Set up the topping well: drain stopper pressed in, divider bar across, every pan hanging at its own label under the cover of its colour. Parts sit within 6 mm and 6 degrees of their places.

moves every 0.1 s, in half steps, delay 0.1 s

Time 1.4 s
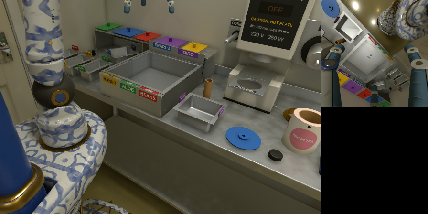C534 R489534442501600500405501530142t500418647i571541647m429541647e432498391

hold
B502503498
B506510494
B511519489
B517529483
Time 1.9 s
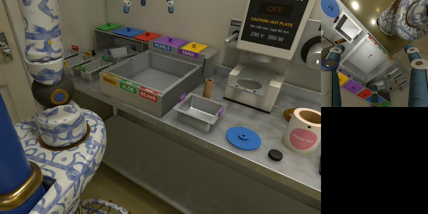C534 R488534444500600500405500531142t500418647i571541647m429541647e431498392

B522537478
B526544474
B530550470
B533554467
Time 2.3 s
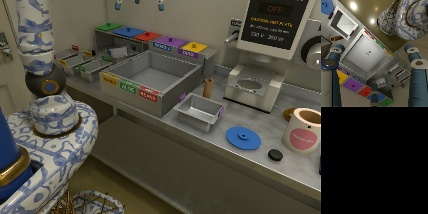C534 R480534454501600500407501538142t500418647i571541647m429541647e421498405

B535557466
B535557466
B534556466
B532553468
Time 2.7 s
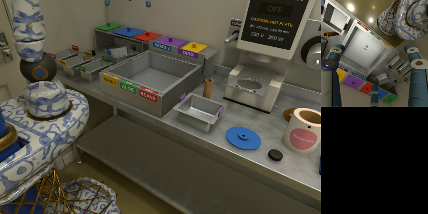C534 R470534469501600500412501547142t500418647i571541647m429541647e406498426

B530549471
B526543475
B521535479
B516527484
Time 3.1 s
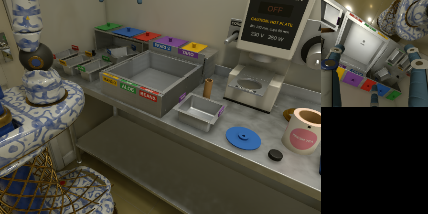C534 R463534483501600500416501554142t500418647i571541647m429541647e395498446

B511518489
B505509495
hold
hold
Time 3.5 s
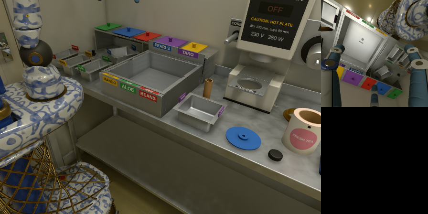C534 R461534487501600500418501557142t500418647i571541647m429541647e391498454

hold
hold
R490508515500510500500t500504500i496498500m504498500
R481520533500522500500t500510500i492495500m508495500
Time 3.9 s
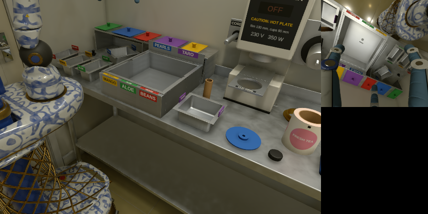C534 R460534487501600500418501557142t500418647i571541647m429541647e391498454

R471530552500532500500t500512500i490494500m510494500
R463536562500540500500t500510500i491495500m509495500
R461540568500544500500t500507500i491495500m509495500
R459540571500544500500t500506500i491495500m509495500
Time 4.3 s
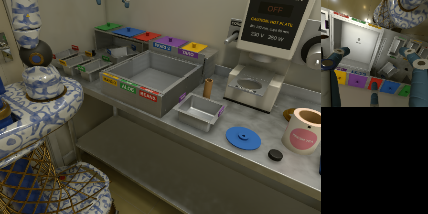C534 R454541499501600499435501576122t500431647i560534647m440534647e388498455

R459540571502546501500t500505500i491495500m509495500
R458540568502546501500t500506500i491495500m509495500
R460540569502544501500t500507500i491495500m509495500
R460542569502544501500t500508500i491494500m509495500
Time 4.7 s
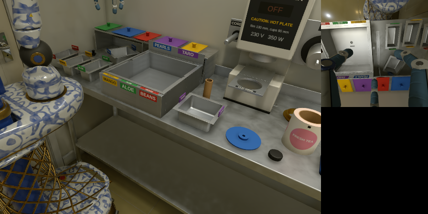C534 R445550514501600499464501593101t500438647i549528647m451528647e388498456

R460540569500546500500t500508500i490494500m510494500
R460540569500546500500t500508500i490494500m510494500
R460540569502546501500t500508500i490494500m510494500
R460540569502546501500t500508500i489494500m511494500
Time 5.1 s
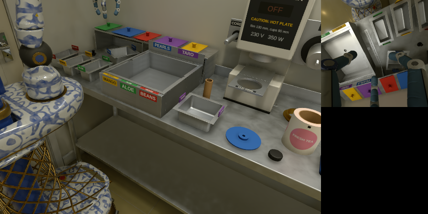C534 R436559529501600499497501600078t500448647i538522647m462522647e392498461

R460540569502546501500t500509500i494497500m506497500
R460540569502544501500t500512500i495497500m505497500
R460540569501544498500t500512500i496498500m504498500
R460540569501546498500t500504499i494496498m506496498
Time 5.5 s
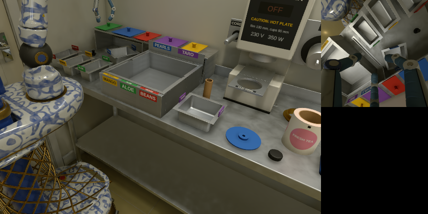C534 R427568544500600499530501595058t500460647i530517647m470518647e396500468

R460540569502546501500t500516495i478487491m522487491
R460542569502546501500t500504500i499500500m501500500
R462540570502544501500t500513497i488493496m512493496
R460540569502544501500t500497502i511506504m489506504
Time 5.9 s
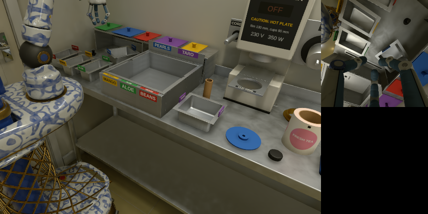C534 R419577560500600499561501580032t500471645i519511644m481511644e400504480

R461540568503546499500t500497501
R460542569501546498500
R462542570500546500500
R462542570502546501500
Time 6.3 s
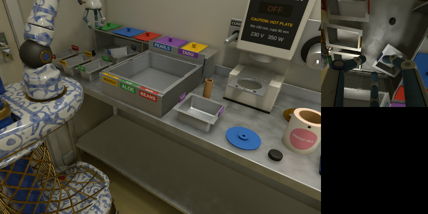C534 R410586575500600499583500555046t500469646i527515646m473515646e401511493

R460540569503546499500
R460540569501544498500
R462540570500544500500
R462542568502544501500
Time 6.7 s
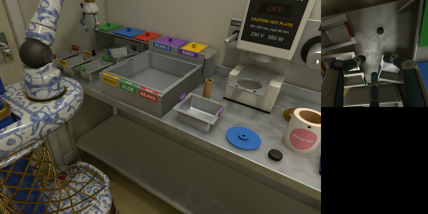C534 R401595590500600499597500524047t500468646i527515647m472516647e397522508

R463546562503542499500
R470550554503536499500
R482548536502522501500
R494538515502510501500
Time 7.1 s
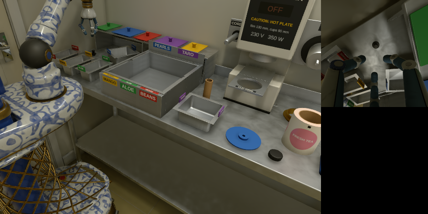C534 R394605602500600499600500496047t500468646i528515647m472516647e392536521

R500520504
R500506500
hold
hold
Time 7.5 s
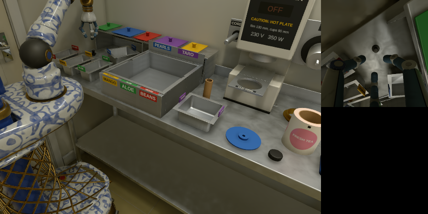C534 R393609604500600500600500494047t500468646i528515647m472516647e392539523

hold
hold
R503516504
R504534506
R503554508
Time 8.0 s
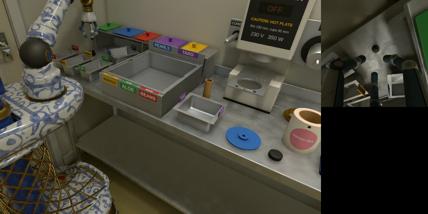C534 R393610604500600500600500494047t500468646i528515647m472516647e392539523

R502564505
R501570503e508522511
R500566500501500498500e509520509
R500552500
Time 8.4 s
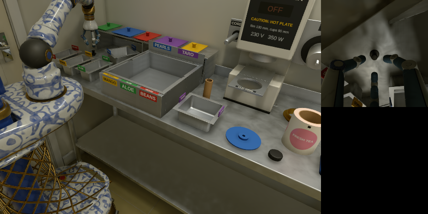C534 R394623605500600500600500494047t500468646i528515647m472516647e393544525

R498534499
R500518500
hold
hold
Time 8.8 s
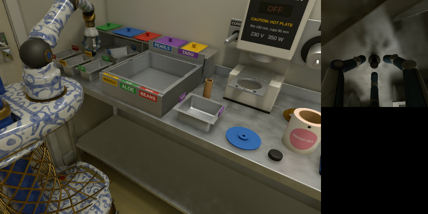C534 R394632605500600500600500494047t500468646i528515647m472516647e393547527

hold
hold
R499504497t500502500i497499500m503499500
R497510496499500502500t500505500i495498500m504498500
Rm504498500
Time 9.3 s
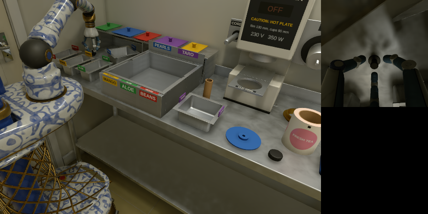C534 R394632605500600500600500494045t500469646i527515647m473515647e393547527

Rt500504500i496497500m504497500
Rt500504500i496497500m504497500
Rt500504500i496497500m504497500
Rt500504500i495498500m505498500
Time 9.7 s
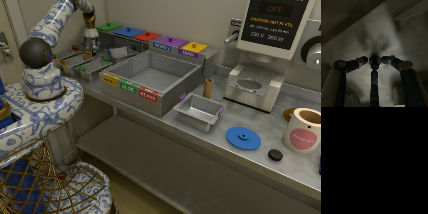C534 R393633605500600500600500494034t500475646i521512647m478512647e393547527

Rt500504500i495498500m505498500
Rt500504500i495498500m505498500
Rt500504500i495497500m505497500
Rt500504500i495497500m505497500
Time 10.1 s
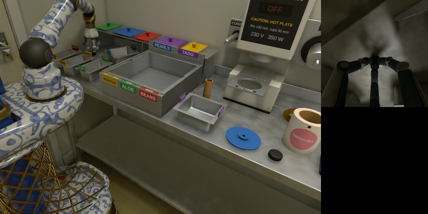C534 R393633605500600500600500494023t500480646i516510647m483510647e393547527

Rt500504500i495497500m505497500
Rt500504501i495497500m505497500
Rt500501500i498499499m502499499
Rt500508496i489493493m511493493
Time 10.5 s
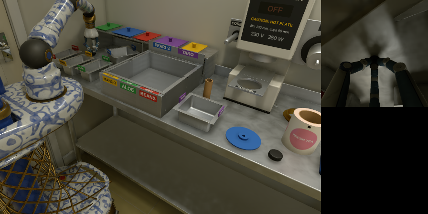C534 R393633605500600500600500494015t500483647i513508648m487508648e393547527

Rt500515491i480488486m520488486
Rt500521488i474485481m526485481
Rt500519489i476486482m524487483
hold
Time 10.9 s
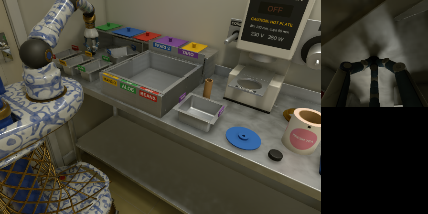C534 R393633605500600500600500494010t500486645i510506645m489506645e393547527

hold
R499494497
R499482497e498480499
R500466500e499466502
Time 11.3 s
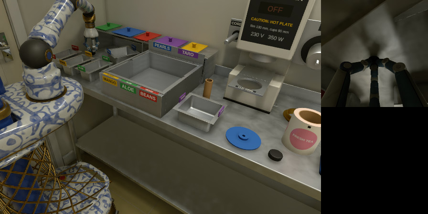C534 R393632604500600500600500494010t500486645i510506645m489506645e393547527

R502458501e499458502
R500462500e499460502
R500474500e500472500
Re500490500
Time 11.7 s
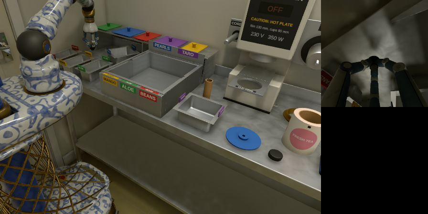C534 R393624605500600500600500494010t500486645i510506645m489506645e393539527

R500498500
hold
hold
hold
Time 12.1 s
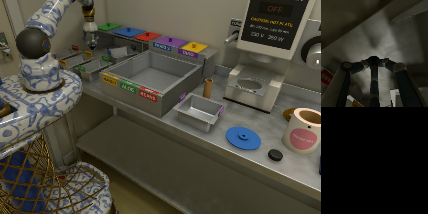C534 R393624605500600500600500494010t500486645i510506645m489506645e393537527

R511492483501502498500
R525482465501506498500
R538470443500510496500
R550464429500512496500
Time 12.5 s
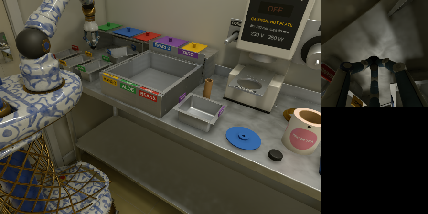C534 R397621600501600500600499491010t500486645i510506645m489506645e394532524

R556458418500514496500
R559458416500514496500
R558458418500514496500
R559458416500514496500
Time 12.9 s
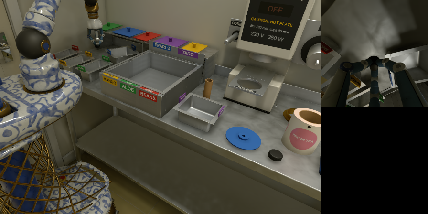C534 R409613583504600502598496481010t500486645i510506645m489506645e398515511

R562460415500514496500
R562462415499512497500e512452432
R564466416499510497500e514460433
R565470414498508499500
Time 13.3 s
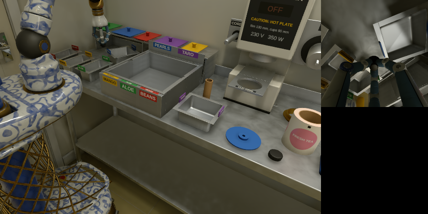C534 R422604564507600502596494472010t500486645i510506645m489506645e400503496

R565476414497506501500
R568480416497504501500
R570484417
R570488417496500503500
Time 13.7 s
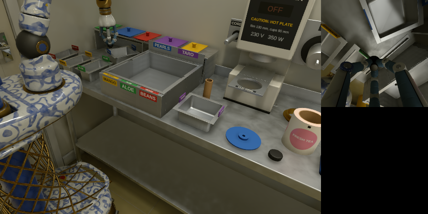C534 R436600546507600502595494468010t500486645i510506645m489506645e401497483

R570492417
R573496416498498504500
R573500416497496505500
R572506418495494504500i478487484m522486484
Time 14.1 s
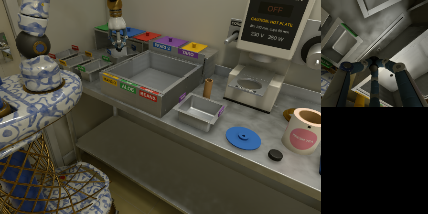C534 R451598528504600501595496469004t500487645i505503643m493508644e403494474

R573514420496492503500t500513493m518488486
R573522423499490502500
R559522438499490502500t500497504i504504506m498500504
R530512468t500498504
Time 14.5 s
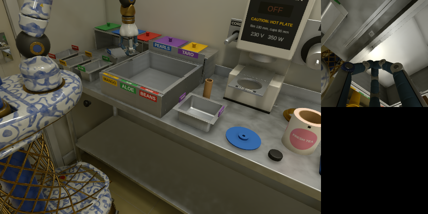C534 R467602511502600500597498476000t500491643i504500641m495504643e409495471

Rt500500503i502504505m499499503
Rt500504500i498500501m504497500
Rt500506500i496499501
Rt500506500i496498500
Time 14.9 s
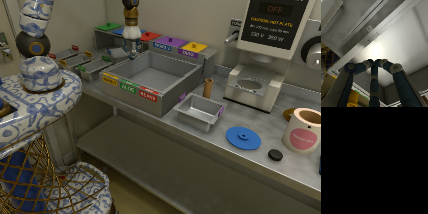C534 R469603508501600499597498477001t500490647i507504647m493504647e412496471

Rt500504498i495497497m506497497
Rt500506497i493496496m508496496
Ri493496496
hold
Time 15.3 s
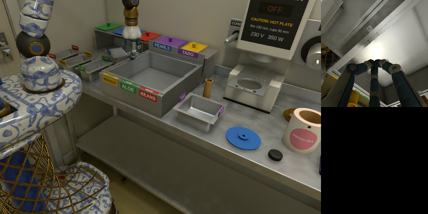C534 R469603508502600499597498477000t500492647i506503647m494504648e412496471

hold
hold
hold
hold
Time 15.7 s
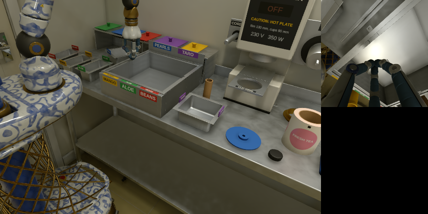C534 R469603508502600499597498477000t500492647i506503648m494504648e412496471

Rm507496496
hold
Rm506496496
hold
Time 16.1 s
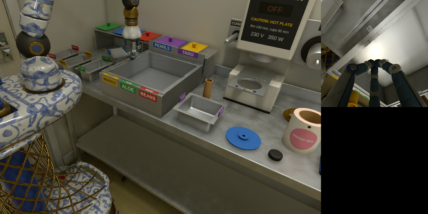C534 R469603508502600499597498477000t500492647i506503648m494504648e412496471

R502500496i494496496
R508500484t500502498i497498497m503498497
R516502468t500497499i503501499m497501499
R526502450t500493499i507503499m493503499
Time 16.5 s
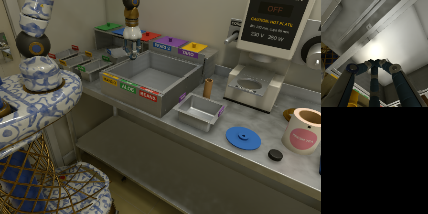C534 R470603506502600499597498477000t500492647i507503647m493504647e412495470

R530502441i506504500m494503500
R528502449i505503500
R521502464
R510502480
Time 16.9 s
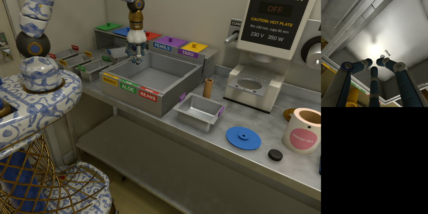C534 R476603495501600499597498477013t500486646i512507647m488506647e414495467

Ri499500500m500501500
Ri499500500
hold
R498498504500498500500t500497500i503502500m497502500
R495498513503488499500t500491500i508505500m492504500
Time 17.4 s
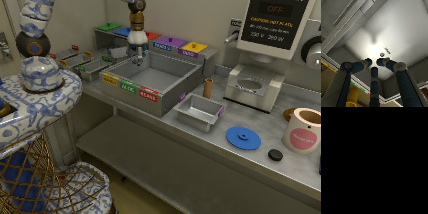C534 R477604494502600499597498477013t500485646i512507646m487507647e414496467

R493496528506476496500t500486500i513507500m488507500
R489494544508460493500t500486500i513508500m487507500
R484494557510446489500
R482494565511440488500i505503500m495503500
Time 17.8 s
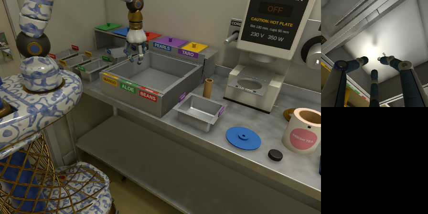C534 R475603499504600503600496494037t500473646i522513646m478513647e413495466

R480494566510438485500
R480492566511438483500
R480492564509440482500
R482496561508440480500
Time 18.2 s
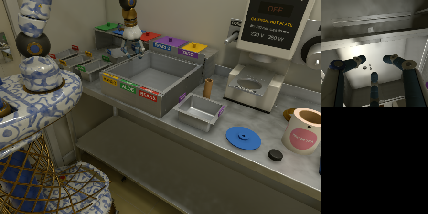C534 R471601514511598513591484538047t500469646i527516646m473515647e410494466

R482496561507438479500
R483494559505440478500
R484496557506440476500
R484498553505440473500
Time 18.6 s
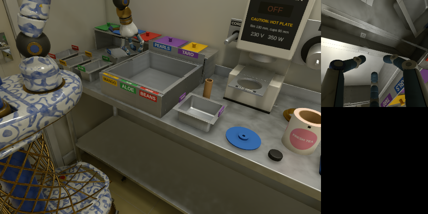C534 R468600527518595524561470573047t500469646i527516646m473516647e408493467

R485498551504442471500
R485498551502444470500
R483498550500444469500
R485500546500444466500
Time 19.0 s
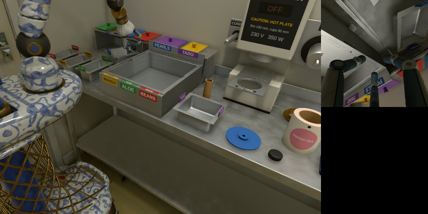C534 R464600539525590535517460590047t500469646i527516646m473516647e408494467

R486500545500446466500
R487500543500450466500
R489500539499454468500
R489500530498466474500
